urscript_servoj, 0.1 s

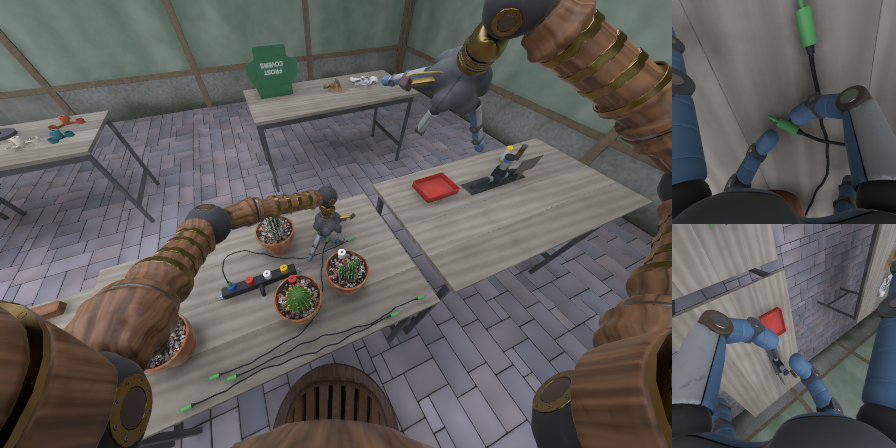R joints 52 92 -60 120 75 -99 98, 702 -223 619, 57 2 -82, 67 -58 46, 25, tips 0 -22 163, 144 0 159, 0 22 163, -144 0 159. L joints 21 65 -100 70 69 -72 112, 738 56 13, 1 0 -100, -54 -84 0, 27, tips 0 24 163, 141 0 162, 0 -23 163, -146 0 158. Torso joints 453. Base. Camera 115 1 892, 63 2 -78, 3 -100 0
servoj([0.9033, 1.6143, -1.0462, 2.0907, 1.3039, -1.7361, 1.7057]) # right
rq_move(222) # right
set_thumb([0.000, -0.022, 0.163]) # right
set_index([0.144, 0.000, 0.159]) # right
set_middle([0.000, 0.022, 0.163]) # right
set_ring([-0.144, 0.000, 0.159]) # right
servoj([0.3724, 1.1356, -1.7486, 1.2184, 1.1978, -1.2635, 1.9500]) # left
rq_move(219) # left
set_thumb([0.000, 0.024, 0.163]) # left
set_index([0.141, 0.000, 0.162]) # left
set_middle([0.000, -0.023, 0.163]) # left
set_ring([-0.146, 0.000, 0.158]) # left
set_torso([0.453])
set_base([0.000, 0.000, 0.0000])

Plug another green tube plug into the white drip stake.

rq_move(221) # right
set_thumb([0.000, -0.023, 0.163]) # right
set_index([0.147, 0.000, 0.157]) # right
set_middle([0.000, 0.023, 0.163]) # right
set_ring([-0.147, 0.000, 0.157]) # right
set_index([0.143, 0.000, 0.160]) # left
set_ring([-0.146, 0.000, 0.157]) # left
set_base([0.000, 0.000, -0.0001])
